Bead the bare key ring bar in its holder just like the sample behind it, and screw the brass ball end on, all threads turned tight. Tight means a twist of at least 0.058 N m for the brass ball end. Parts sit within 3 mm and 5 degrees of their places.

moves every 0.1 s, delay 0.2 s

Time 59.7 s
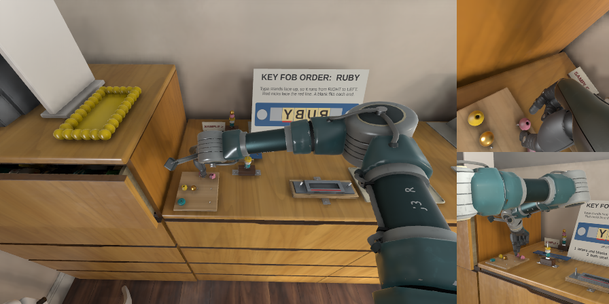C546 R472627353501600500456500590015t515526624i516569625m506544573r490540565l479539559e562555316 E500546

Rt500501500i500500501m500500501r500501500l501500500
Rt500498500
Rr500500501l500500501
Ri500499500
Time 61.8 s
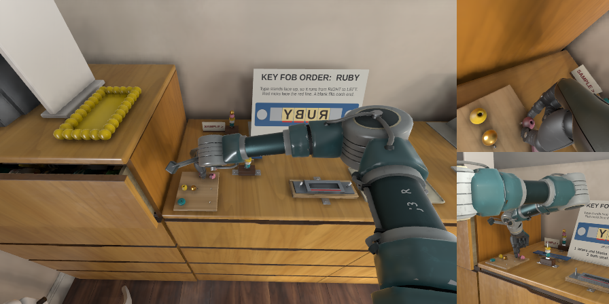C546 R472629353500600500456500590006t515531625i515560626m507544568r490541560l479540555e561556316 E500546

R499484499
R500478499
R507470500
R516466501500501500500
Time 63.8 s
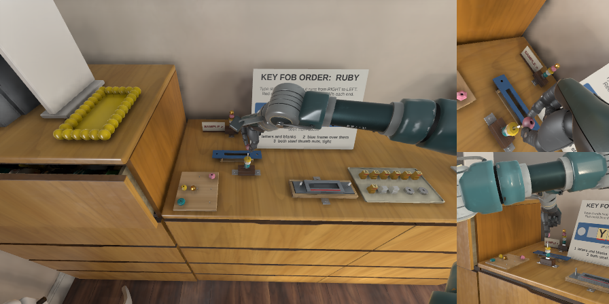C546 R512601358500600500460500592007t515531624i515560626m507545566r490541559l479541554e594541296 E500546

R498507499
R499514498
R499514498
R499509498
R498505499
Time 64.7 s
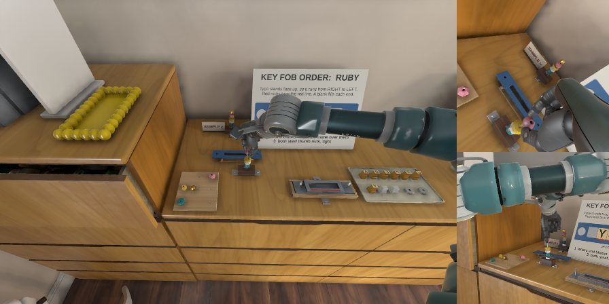C546 R512607358501600500460500592007t515531624i515560626m507545566r490541559l479541554e594544297 E500546

R499508499
R499508499
R499507499
hold
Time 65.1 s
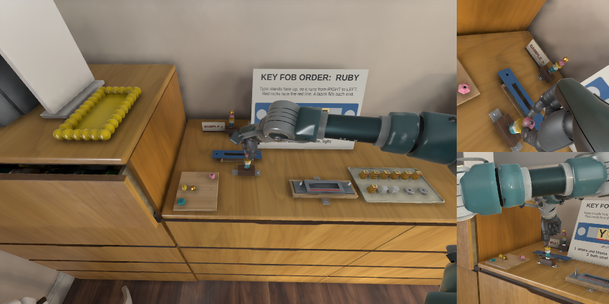C546 R512610358500600500460500592007t515531624i515560626m507545566r490541559l479541554e594546297 E500546

R499501499
hold
hold
hold
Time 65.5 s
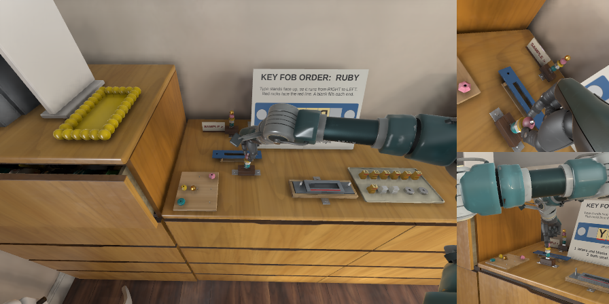C546 R512612358500600500460500592007t515531624i515560626m507545566r490541559l479541554e594547297 E500546

Rt501504499i500496499
R499500499500501500500t500501500i500499500
R499499499t500499500i500501500
R498497498t500499500i500501500
R498491498t500498500i500502500
R499484499t500498500i500503500
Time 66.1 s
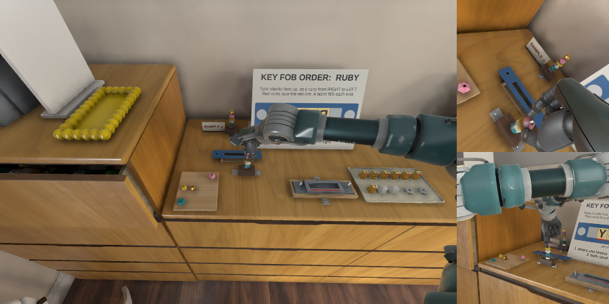C546 R512612358500600500461500592009t515529624i515562626m507545566r490541559l479541554e594547297 E500546

R499478499t500495500i499506500m500500501r500500501l500500501
R498477498t500497500m500498503r500500502
R493478497m500499505r499500503l500500503e497486500
R489483495m500500505r499500503l500500502e495488502
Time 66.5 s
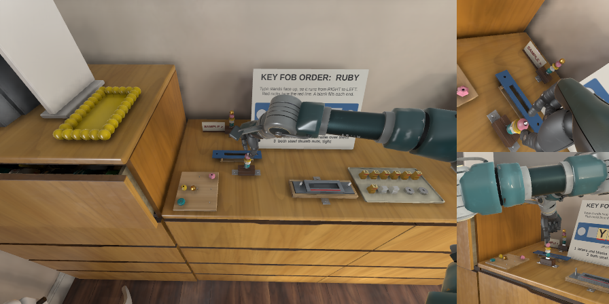C546 R512605358500600500461500592014t515526624i515566626m507544567r491541560l478541554e594545297 E500546

R482489493m500500505r500500503
R480495491m500500502r500500502l500500502
R485499493m499500502r500500502
hold
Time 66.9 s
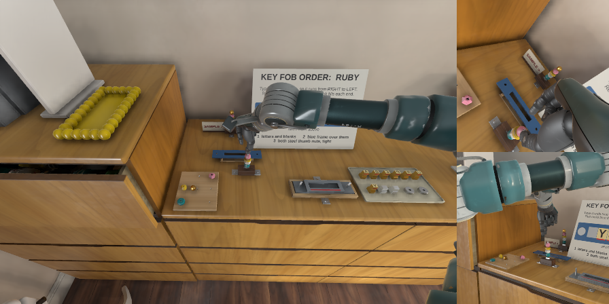C546 R507599356500600500461500592016t515525624i515568626m507543573r490541563l478541556e592540298 E500546

Rl500499501
Rr500499501
hold
Rt500499500i500502500m500500501
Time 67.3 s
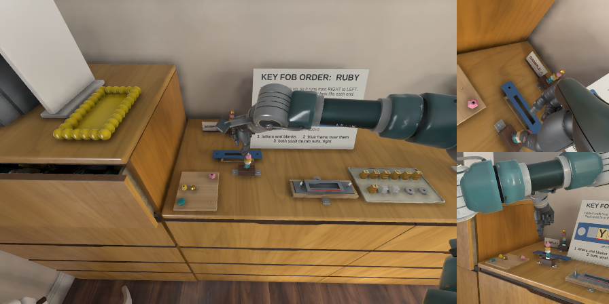C546 R505599355500600500461500592016t515525624i515568626m506543574r490541565l478540559e590540299 E500546

Rt500491502i500511501m500501512
Rt500478502i502521501m499510532
Rt501472500i506528500m498538547
Rt501472497i508525498m499558538l501499501
Ri506516497m501552519
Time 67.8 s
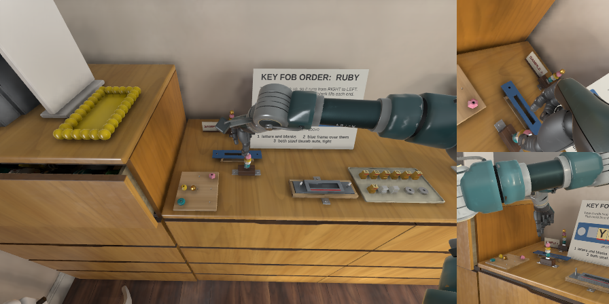C546 R505599355500600500461500592030t515516626i515579627m506544588r490540566l478540559e590540299 E500546

Ri504507498m502527502
Rm502511499
hold
R495500497t500508501i500496500m500495500
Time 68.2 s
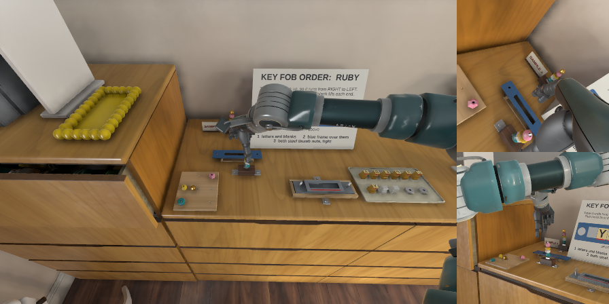C546 R505599355500600500461500592096t516489623i523604625m506603625r490540566l479539560e590540299 E500546

R486502493500501500500t500513501i500490501m500488500
R477504490500502500500t499514501i500489500m500488500
R472505488500502500500t499512500m500488500
R472505488501502500500t500512500i500493499m500488500
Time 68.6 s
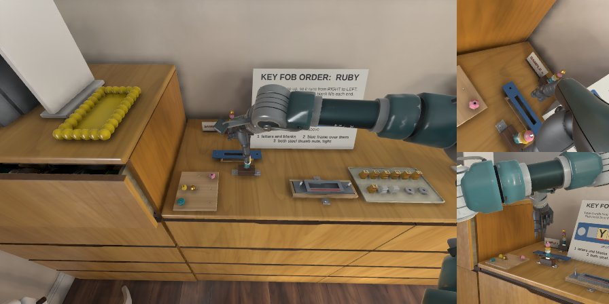C546 R503600354500600500461500592089t516496624i524599626m506599625r490540566l479539560e589540300 E500546

R473505488500502500500t500512500i500489500m500488500
R474505488500502500500t500512500i500488500m500488500
R473505488500502500500t500510500i500488500m500488500
R473505488500502500500t500509500i500488500m500488500
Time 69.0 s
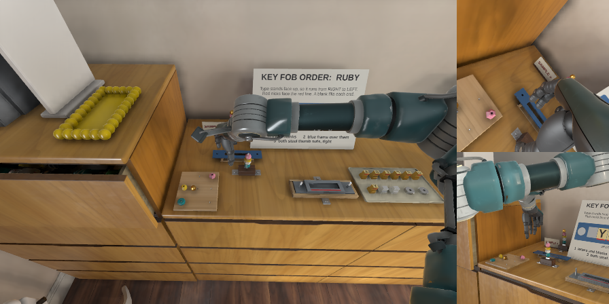C546 R493602350500600500464500593060t515511625i524587625m506584625r490540566l479539560e581540305 E500546

R473505488500502500500t500509500i500488500m500495500
R473506488500502500500t500503500i500495500m500495500
R473506488500502500500t500503500i500496500m500497500
R474507488500502500500t500502499
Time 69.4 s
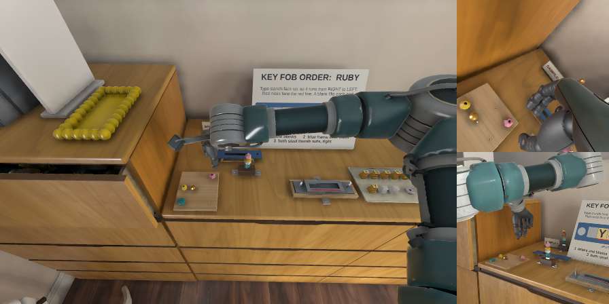C546 R483604346500600500467500594033t515523625i524572626m506571625r490540566l479539560e572541310 E500546

R475509489501502500500t500501500
R476512489t500503500i500498500m500499500e476503508
R479516490500502500500t500500501i500499500
R485519493t500501500
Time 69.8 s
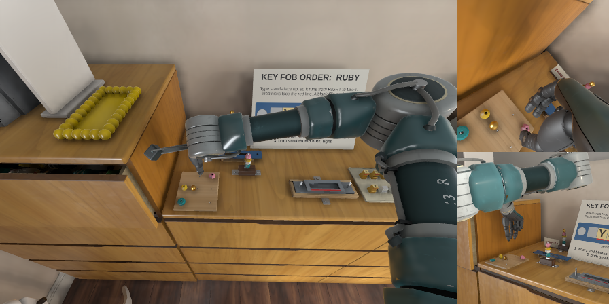C546 R473607341500600500470500595027t515526624i524568626m506568625r490540566l479539560e562542315 E500546

R492521496
R497519498
R499515498
R499510498t500499500
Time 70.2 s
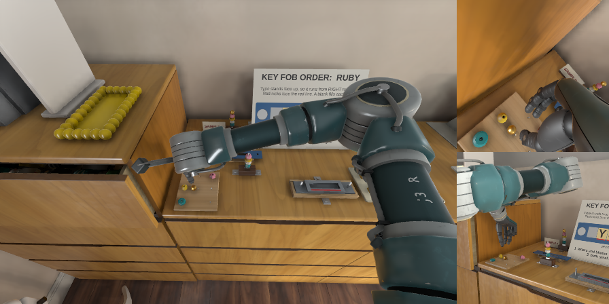C546 R467615339500600500471500596025t515527625i524567626m506567625r490540566l479539560e555546317 E500546

R499505499
hold
hold
R500508498500503499500
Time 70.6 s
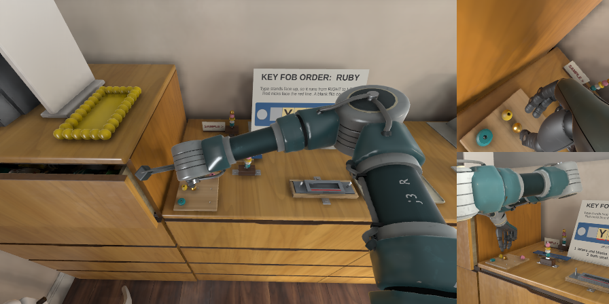C546 R467619339500600500471500596026t515526625i524567626m506567625r490540566l479539560e555548317 E500546

R500517498500504499500
R499521498500503500500
R499517499
R499513498
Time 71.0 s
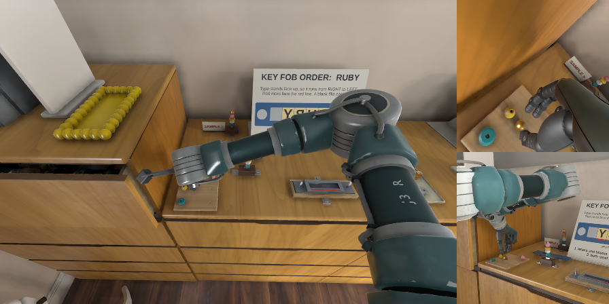C546 R467623339500600500475501597026t515526625i524567626m506567625r490540566l479539560e553550318 E500546

R499510499
R499507499
R499505499
hold
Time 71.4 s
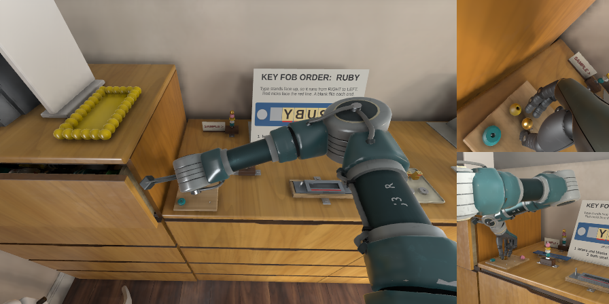C546 R467628339500600500475500597026t515526625i524567626m506567625r490540566l479539560e553554318 E500546

hold
R499500499
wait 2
Rt500506500i500495500m500495500
hold
Ri500494500m500495500
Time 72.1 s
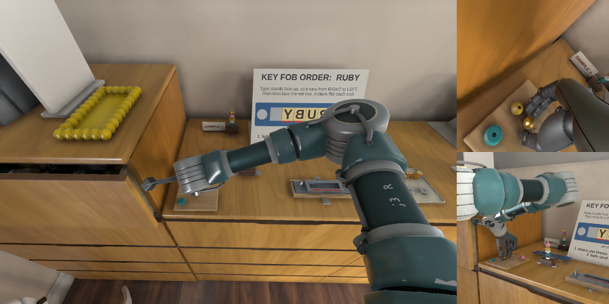C546 R467629339500600500475500597026t515526625i524567626m506567625r490540566l479539560e553555318 E500546

Rt500505500i500494500m500495500
Rt500505500i500494500m500495500
Rt500501500i500494500m500497500
Rt500502499i500498499
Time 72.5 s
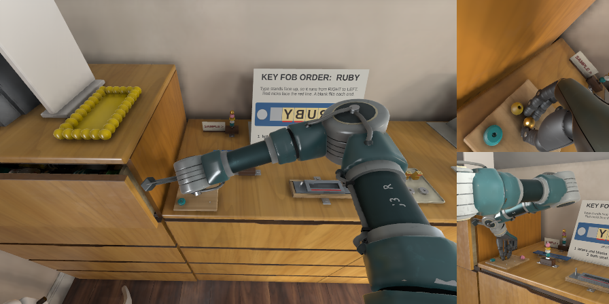C546 R467629338500600500475500597013t515532625i524559626m506561626r490540566l479539560e553555318 E500546

Rt500507498i499497499m500497498r500500499l500500499
Rt501509497m500497498r500500497l501500497
Rt501508498
Rr500500497l501500497
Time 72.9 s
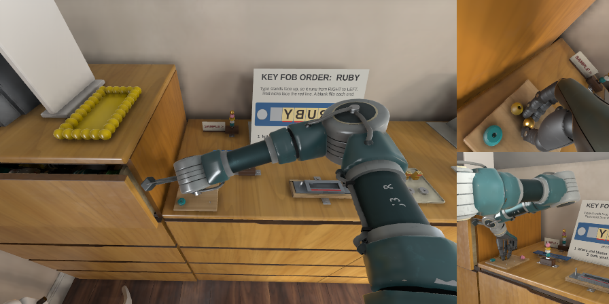C546 R467629339500600500475500597011t515532625i524557626m506560626r490540566l479539559e553555318 E500546

Rt500506499m500496499r500500497
Rr500501498l500501498
R499499499
R499496499
R499491499
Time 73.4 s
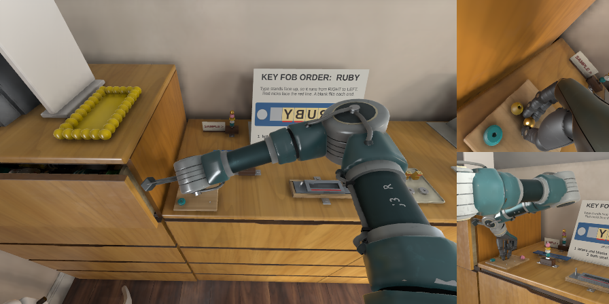C546 R467629339500600500475500597011t515533625i524558626m506560626r490540561l479539555e553555318 E500546

R499484499
R500478499
R507472502500497500500
R517468506500493499500
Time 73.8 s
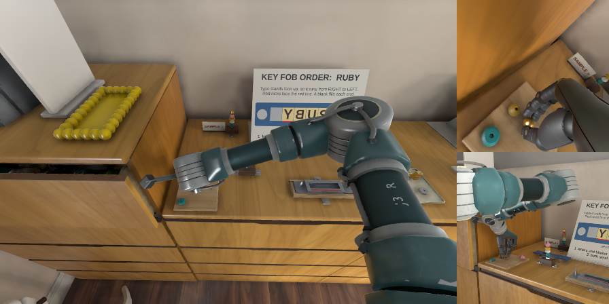C546 R467625339500600500475500597011t515533625i524557626m506560626r490541561l479540555e554551318 E500546

R532468513500489500500
R543472517500488500500
R549475520500487500500
R549476519500487500500
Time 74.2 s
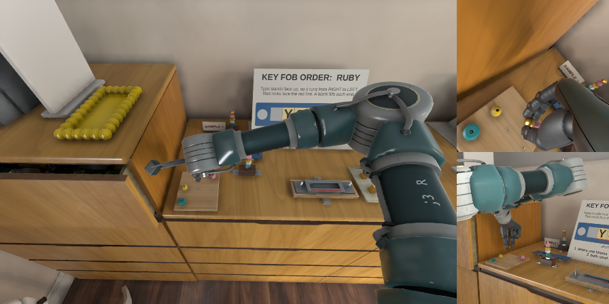C546 R474615341500600500467500594011t515533625i524557626m506560626r490541561l479540555e563545315 E500546

R548477520500487500500t501507498r500501499
R547479520500487500500l500500499
R542486518500489500500r500501498
R535493514500491500500
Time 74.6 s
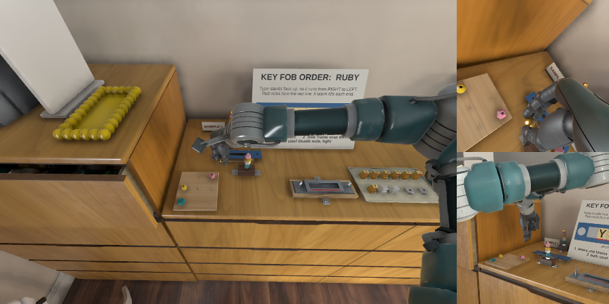C546 R495604351500600500449500586011t515533625i524557626m506560626r490541560l479540555e587540301 E500546

R525499510500493500500
R517500507e510500491
R511501504500498499500e507500494
R508500502e506501495
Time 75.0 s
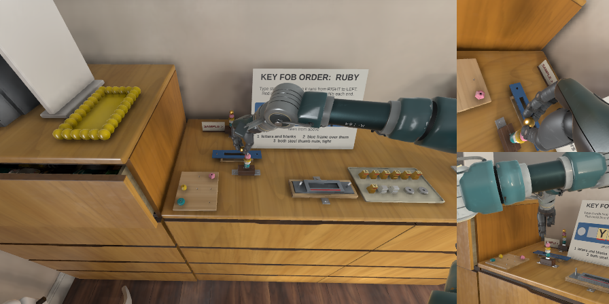C546 R507601356500600500439500580011t515533625i524558626m506560626r490542559l479540554e594541296 E500546

Re504502497
R501500500501500500500
hold
hold
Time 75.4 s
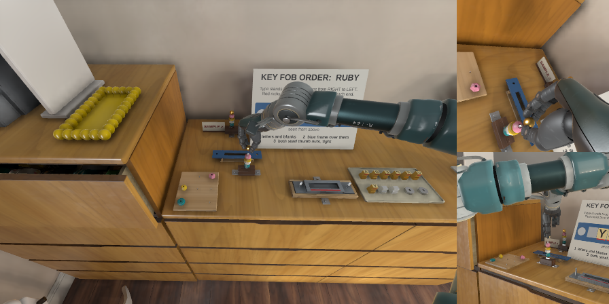C546 R512602358500600500438500578011t515533625i524558626m506560626r490542559l479540554e596541294 E500546

hold
R498503498
R498507498
R498509498
